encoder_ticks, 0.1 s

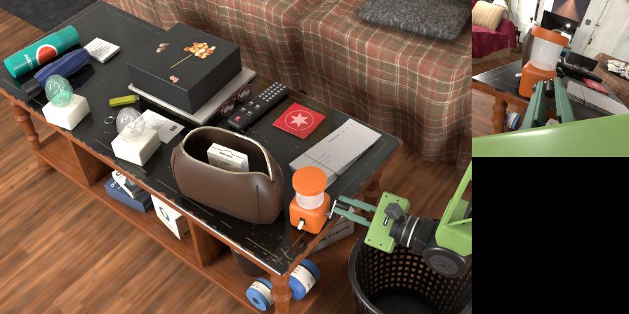R joints 2 69 104 -6 -83 148, 1064 -16 63, 100 6 0, 5 -84 54, 16. Torso joints 377. Camera 717 704 1074, 44 -53 -73, -83 -56 -9
2074,2831,3232,1981,1102,3735,16,377

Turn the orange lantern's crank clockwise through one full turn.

2077,2840,3225,1979,1100,3901,14,377
